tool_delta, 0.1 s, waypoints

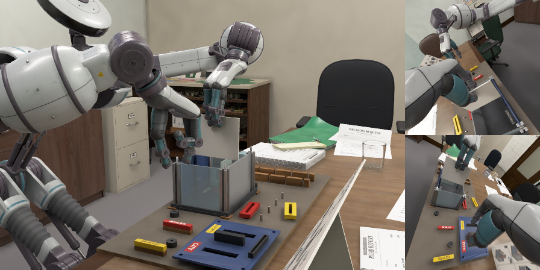R -58 259 963, -1 100 0, 81 1 59, 17, tips 22 32 153, 23 84 155, 9 54 92. L 35 227 1245, -5 100 -2, 45 4 89, 0, tips 21 -46 154, 33 -67 155, 9 -67 155. Base. Camera 1223, 0 21 98, 100 1 0

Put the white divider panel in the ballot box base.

R500500500500500500501t500500500i500500500m500500499 L501500505500499500499t501494498i499503499m499503499 B500500500
